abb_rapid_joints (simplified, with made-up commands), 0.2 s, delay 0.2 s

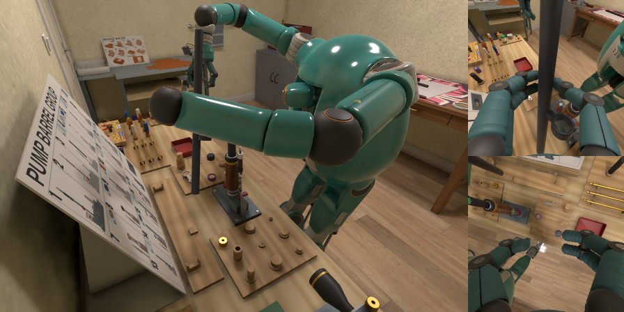R joints 110 77 -81 112 -68 71 -66, 454 -159 338, 18 30 -94, 57 -81 -15, 45, tips 0 -32 130, 12 30 130, -12 31 130. L joints 84 56 -61 76 -33 76 -167, 495 67 331, -28 -84 -47, -95 32 0, 17, tips 0 17 144, 12 -17 146, -12 -17 146. Torso joints 475. Base. Camera 542 733 617, -19 -82 -54, -97 23 -1
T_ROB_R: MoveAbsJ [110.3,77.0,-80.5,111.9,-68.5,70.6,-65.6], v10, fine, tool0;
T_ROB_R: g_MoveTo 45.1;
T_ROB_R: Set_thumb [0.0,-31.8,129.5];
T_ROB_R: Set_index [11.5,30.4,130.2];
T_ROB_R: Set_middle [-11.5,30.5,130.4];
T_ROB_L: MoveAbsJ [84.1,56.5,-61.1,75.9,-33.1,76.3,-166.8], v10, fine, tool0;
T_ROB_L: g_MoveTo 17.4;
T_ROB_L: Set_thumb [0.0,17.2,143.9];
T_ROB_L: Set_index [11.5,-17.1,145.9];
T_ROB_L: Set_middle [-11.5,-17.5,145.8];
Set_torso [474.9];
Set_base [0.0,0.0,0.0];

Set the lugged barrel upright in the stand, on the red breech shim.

T_ROB_R: MoveAbsJ [110.2,77.1,-80.6,111.9,-68.5,70.5,-65.6], v10, fine, tool0;
T_ROB_R: g_MoveTo 45.7;
T_ROB_R: Set_thumb [0.0,-31.6,129.0];
T_ROB_R: Set_index [11.5,30.6,130.3];
T_ROB_R: Set_middle [-11.5,30.8,130.5];
T_ROB_L: MoveAbsJ [73.0,48.2,-45.1,74.9,-31.5,83.9,-166.0], v400, fine, tool0;
T_ROB_L: g_MoveTo 2.5;
T_ROB_L: Set_thumb [0.0,-6.3,132.4];
T_ROB_L: Set_index [11.5,0.3,138.2];
T_ROB_L: Set_middle [-11.5,1.9,137.7];
Set_base [0.2,0.0,0.0];
